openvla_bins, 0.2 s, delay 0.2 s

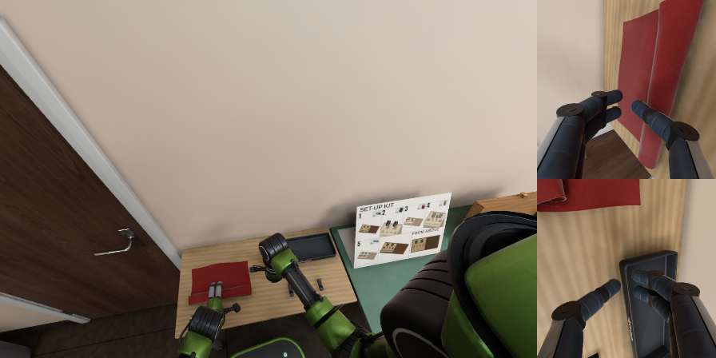R 13 354 889, -6 31 95, -13 -94 30, 14, tips 0 -16 145, 12 15 146, -12 15 146. L -190 417 832, -12 -21 97, 8 97 22, 10, tips 0 14 146, 12 -13 147, -12 -13 146. Base. Camera 1828, 0 -66 -75

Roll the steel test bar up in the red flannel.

128 128 128 128 128 128 27 128 128 128 128 128 128 128 128 128 125 119 143 128 128 128 22 128 128 128 128 128 128 128 128 128 128 128 128
